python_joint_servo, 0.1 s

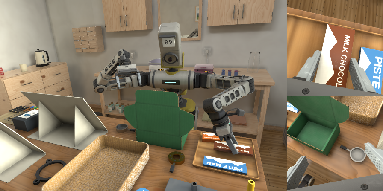R joints 82 56 -25 133 -84 103 41, 356 -184 246, 60 37 -71, 53 -85 0, 110. L joints 103 42 -105 79 -105 101 119, 535 355 44, 4 48 -87, 100 -10 0, 54. Torso joints 221. Base. Camera 1303 232 559, -88 -31 -35, -31 95 -6
right.servo_j([1.434, 0.984, -0.438, 2.315, -1.466, 1.790, 0.712])
right.gripper.move(0.110)
left.servo_j([1.799, 0.728, -1.827, 1.378, -1.825, 1.756, 2.070])
left.gripper.move(0.054)
torso.move(0.221)
base.move(0.000, 0.000, 0.000)

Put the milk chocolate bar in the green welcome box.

right.servo_j([1.437, 0.983, -0.437, 2.313, -1.464, 1.791, 0.712])
left.servo_j([1.895, 0.714, -1.830, 1.434, -1.753, 1.841, 2.109])
left.gripper.move(0.046)
